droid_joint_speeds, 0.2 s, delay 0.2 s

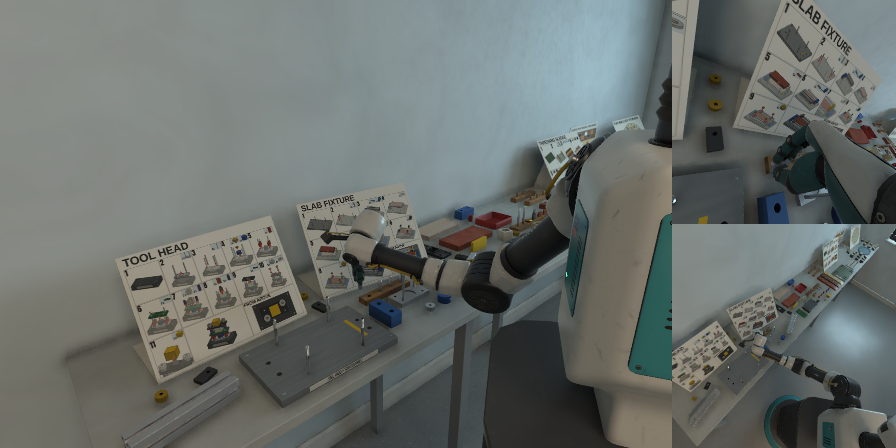R joints 24 27 72 -9 -77 59, 507 -533 101, 1 -3 -100, 42 -91 3, 4, tips 15 36 124, 24 54 125, 7 56 126, -10 43 56, -22 41 52. Torso joints 462. Base. Camera 149 485 664, 36 -87 -35, -93 -37 -4

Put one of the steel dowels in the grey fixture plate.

[-0.25, -0.26, 0.36, -0.21, -0.09, 0.00, 1.00, 0.000, 0.000, 0.000, 0.000, 0.000, 0.000, 0.000, 0.000, 0.000, 0.000, 0.000, 0.000, 0.000, 0.000, 0.000, 0.000, 0.000, 0.000, 0.00]
